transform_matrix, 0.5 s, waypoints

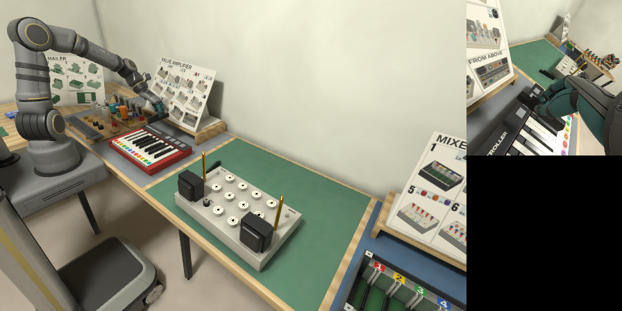R 466 -48 168, 21 1 -98, 3 -100 0, 5, tips 13 33 105, 18 50 105, 3 50 107. Base. Camera -95 -899 610, 66 50 -56, 63 -78 5
matrix: 0.977 0.028 0.212 0.466 0.026 -1.000 0.010 -0.048 0.212 -0.005 -0.977 0.168; gripper: 0.005; thumb: 0.013 0.033 0.105; index: 0.018 0.050 0.105; middle: 0.003 0.050 0.107
base: 0.000 0.000 0.000

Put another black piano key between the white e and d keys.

matrix: 0.980 0.027 0.196 0.427 0.033 -0.999 -0.024 0.021 0.195 0.030 -0.980 0.156; gripper: 0.000; thumb: 0.015 0.055 0.095; index: 0.017 0.038 0.101; middle: 0.003 0.042 0.104
